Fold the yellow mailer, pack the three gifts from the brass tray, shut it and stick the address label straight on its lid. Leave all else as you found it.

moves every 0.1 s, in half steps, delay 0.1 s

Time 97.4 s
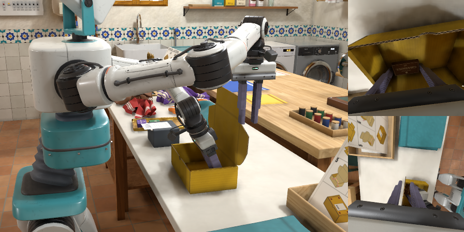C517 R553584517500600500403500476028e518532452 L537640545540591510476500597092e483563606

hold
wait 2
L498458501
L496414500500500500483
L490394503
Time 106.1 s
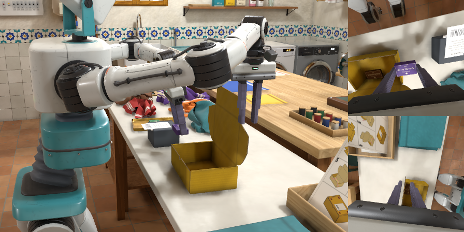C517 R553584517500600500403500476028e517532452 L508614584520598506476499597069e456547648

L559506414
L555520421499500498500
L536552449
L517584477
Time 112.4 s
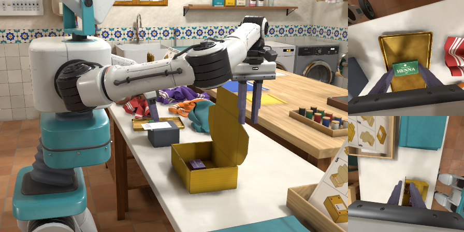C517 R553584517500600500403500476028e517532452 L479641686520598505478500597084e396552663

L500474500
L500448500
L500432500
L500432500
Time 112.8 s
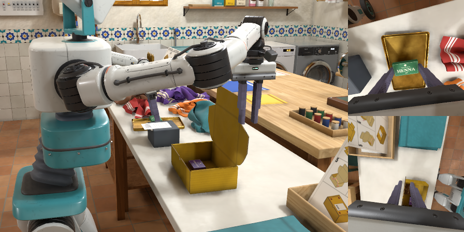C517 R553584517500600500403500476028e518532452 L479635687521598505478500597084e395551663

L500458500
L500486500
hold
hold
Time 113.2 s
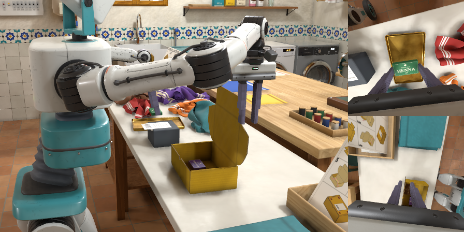C517 R553584517500600500403500476028e517532452 L479626686520598505478500597084e393550663

L506468474
L514442445
L518448420
L523470404
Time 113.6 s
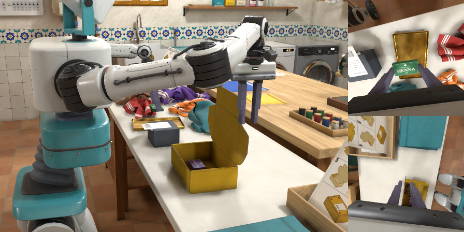C517 R553584517500600500403500476028e517532452 L481618679521598505477500597084e393549663

L526488396
L527496393
L527498393500498500500
L525498394e549500508
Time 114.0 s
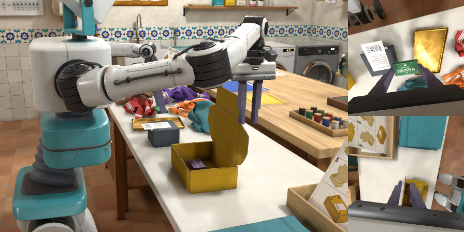C517 R553584517500600500403500476028e517532452 L486615656521598506477499597084e397550664

L525500394e557498506
L528498395
L527498393
L527498393
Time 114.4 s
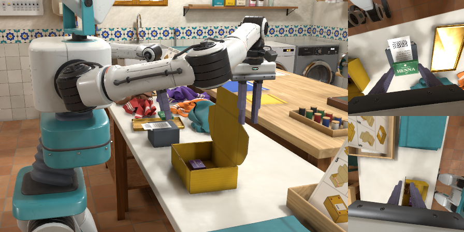C517 R553584517500600500403500476028e518532452 L492615633520598506476499597084e410550664

L525498394
L525498394498498501500
L528498395e601500469
L528498395e603494459
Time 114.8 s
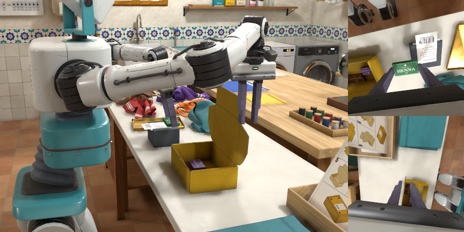C517 R553584517500600500403500476028e517531452 L498614610520598506475499597084e431552661

L526498396
L527500393
L528498395
L528500395
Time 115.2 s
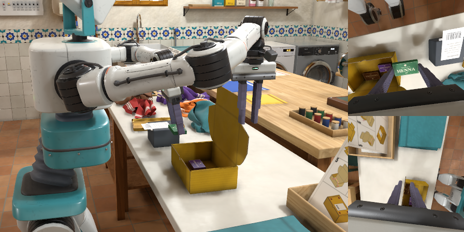C517 R553584517500600500403500476028e517532452 L504614587520598506475499597084e453551651

L528500395
L528500395
L528500395
L528500395
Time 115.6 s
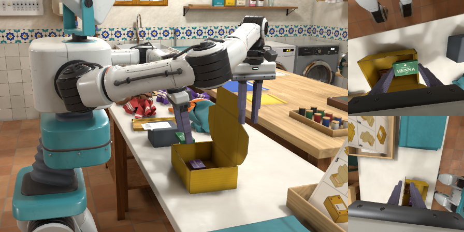C517 R553584517500600500403500476028e517532452 L511614563519598506475499597084e471552633

L528504395
L527514402
L519550433
L510584468
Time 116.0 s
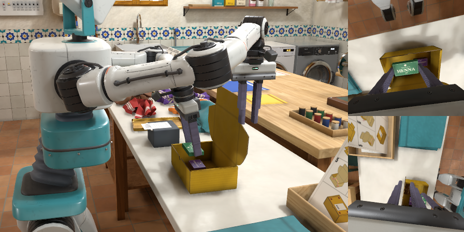C517 R553584517500600500403500476028e517532452 L516617542519598506475499597084e482553612

R501500502 L503594489
L502586499e495536498
L501568502
L498550501499500498510
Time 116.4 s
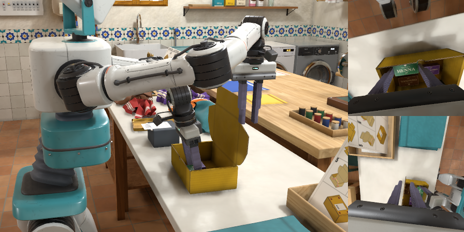C517 R553584517500600500403500476028e518532452 L517636539520598506475499597084e483562607

L498526501499500498509
hold
L500500500
hold
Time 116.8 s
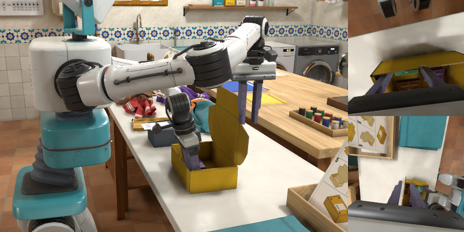C517 R553584517500600500403500476028e518531452 L517641539521598505475500597093e482565607

hold
L500464500
L497426499
L497404499
L497402504501502502460
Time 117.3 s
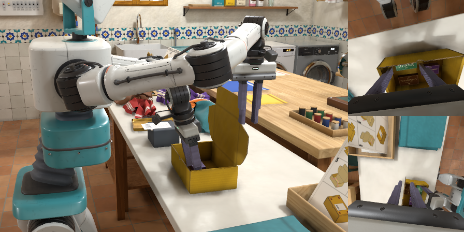C517 R553584517500600500403500476028e518531452 L517630539521598505475500597093e483561608

L501408522502516504460
L503420544504532507460
L505436565503546510500
L509450577504554512460
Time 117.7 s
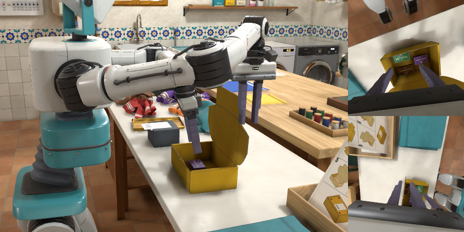C517 R553584517500600500403500476028e518531452 L517611546518598503492498600081e482551613

L510456583504556512460
L510456583504558512475
L509456586504558512500
L509458586504558512500
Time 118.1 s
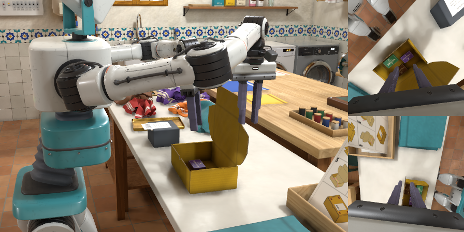C517 R553584517500600500403500476028e518531452 L519601564511599499535497594039e475546627

L510458583506558511500
R501502502 L513458579505558509500
R499510512499500503500 L522460570503558510500e488472511
R501522522498500505500 L532466560502560508500e496462497
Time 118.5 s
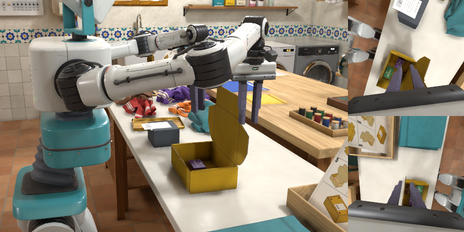C517 R553584517500600500403500476028e518531452 L521592582503600499571499570028e469542635

R501532522 L546470548501560506500
R500536513 L553480535500558504500
R500536504500500500500 L545506526501548502500
R499534503 L534534516500536500500
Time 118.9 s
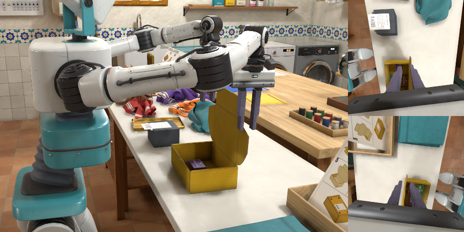C517 R553591521497600499403497476028e519534456 L531587591497600498594503534028e471537632

R498530501 L518552508500520500500
R500524500 L505552504
R500514500 L498532501
R500504500 L500510500
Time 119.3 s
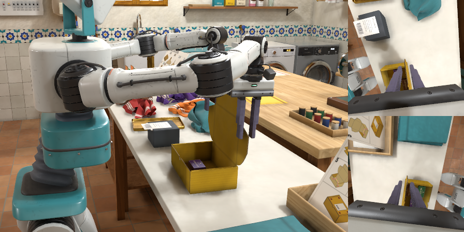C517 R553597521497600499403497476028e519537456 L534597593497600499597504522028e472541631

hold
hold
R500500500500500500472 L499500498500500500472
hold
hold
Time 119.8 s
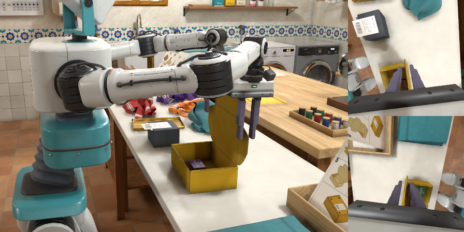C517 R553597521497600499403497476025e519538456 L534597593497600499597503522028e472542631

hold
hold
hold
R500500500500502500500 L500500500500498500500
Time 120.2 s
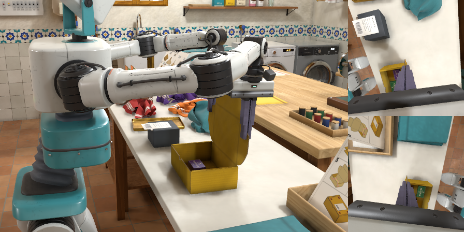C517 R553597521497600499403497475002e519538456 L534597593497600499597503522002e472542631

R496500500500512500500 L496500500502486499500
R490500498500524500500 L490500498502472499500
R486500499499536498500 L486500496502460499500
R482498500500546500500 L486500494502452499500
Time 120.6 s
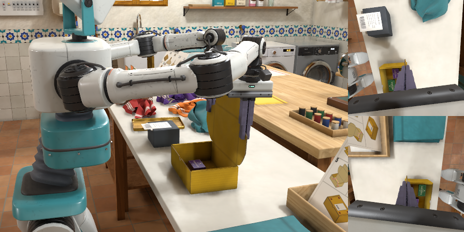C517 R551597521497600499401497488002e519537455 L532597593498600499593503536002e471542632

R480498501498556501500 L484500491501444502500
R480498504498562501500 L484500488501438502500
R479500507498566501500 L484500483503434501500
R478498510498570501500e498488501 L485500481503430501500
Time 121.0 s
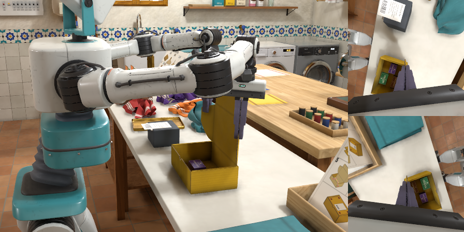C517 R547597521497600499403498524002e519537453 L529597591498600499574502567002e470542634

R478498514497570499500 L486500478503430501500
R479500516497570499500 L490500476503430501500
R483498518498574501500 L492500477501426502500
R485498519498576501500 L496500475501424502500
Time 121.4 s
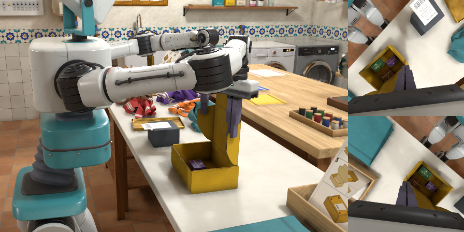C517 R542597524498600499433499574002e519535454 L527597586498600500524501597002e470541633

R489500522498578501500 L498500476503422501500
R491500521499580498500 L502500478503420501500
R494500519497580499500 L505500479503420501500
R499500519498576501500 L507500483503424501500
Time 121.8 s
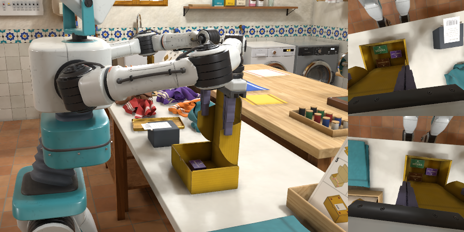C517 R540597530497600499484500599002e519533458 L527597580498600499467500594002e473540630

R502500517497570499500e500486516 L510500488503430501500
R505500513497564499500 L510500493503436501500
R505500509497554499500 L509500495503446501500
R506500503499542498500 L509502500503458501500
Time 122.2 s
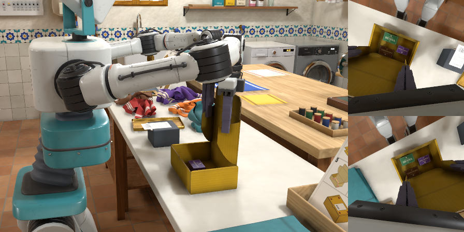C517 R539597534497600499532501595002e519531462 L528597575497600499427499568002e475539626

R505500497500526500500 L505502504503474501500
R505500493500506500500 L500500509500494500500
R502500483500476500500 L493500517500524500500
R500500475500448500500 L488500524500552500500
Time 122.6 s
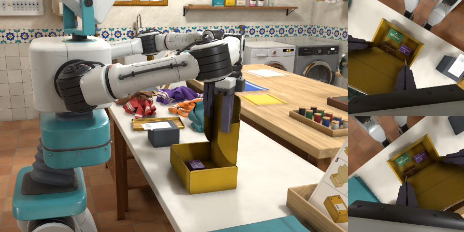C517 R540597535497600500541501591002e519531464 L529597575497600499421499561002e476539625

R501500468502428499500 L486500530500572500500
R504500464502416499500 L488500533500584500500
R508500464500412500500 L491500534500588500500
R513500468500412500500 L496500534498588501500
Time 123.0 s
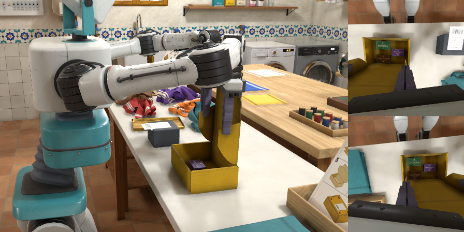C517 R539597530497600500485500599002e519533459 L527597580498600499466500594002e473540629

R514500472503416501500 L499500532498582501500
R513500477503428501522 L500500525499572498522
R507500487502458499500 L500500516500544500500
R503500496500486500500
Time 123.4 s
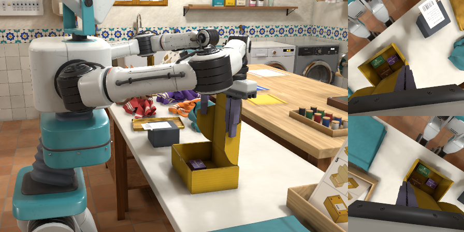C517 R542597525497600499434498575002e519535455 L526597585498600499522501598002e471541633

hold
R500500500
hold
R500494500 L502494499
R502460499 L502460499499502498500
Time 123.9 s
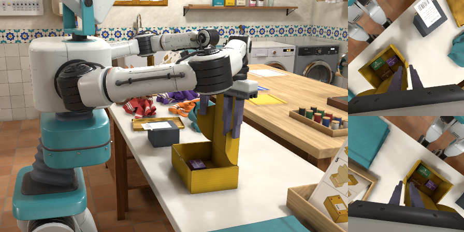C517 R542597524497600499433498574024e519535454 L526597586497600500524501597024e471541633

R502428499501494497476e493462504 L500428500501510497476
R499426498503466494500e491460500 L492436502502538492500
R497440495505438493500e492478489 L486464503501566486500
R496456493505424493500 L484486504500578484500
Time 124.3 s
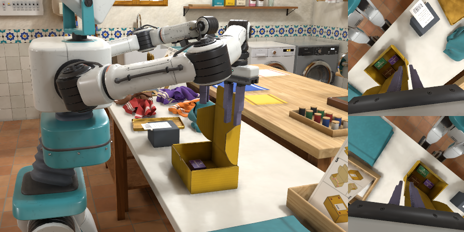C517 R542585524499600500425499566024e517529454 L526586586500600500536499593024e470536633

R494466494506422490500 L483494502503580485500
R496470497506422490500 L483498498505582484500
R498472501505422488500 L485498497507582483500e471506531
R498474510502420487500 L490500494509580484500e476502524
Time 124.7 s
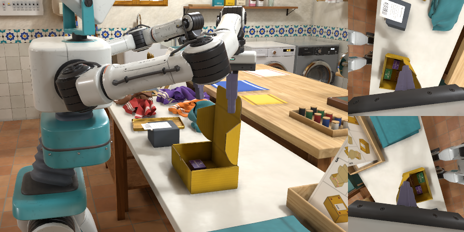C517 R542577523504600505402503522000e516529450 L523584586512599499578491562000e464537640

R500474516501422486500 L494502492513578482500
R502474526503422485500 L498504488518578479500
R505476536502422483500 L501506486522576477500
R508478545500424479500 L507506483525574475500
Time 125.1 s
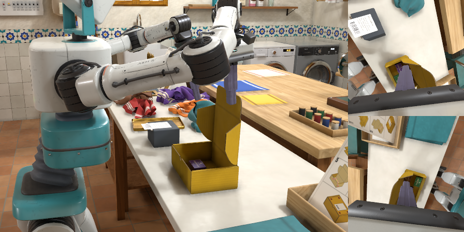C517 R541571526510599513411515457000e516529449 L521584584527596497596473498000e460538645

R509480554501424477500e504490525 L510508481527572474500
R509480559501424477500 L512510476530572471500
R510480561502424474500 L514510472531570470500
R510480561502424474500 L519514472531570470500
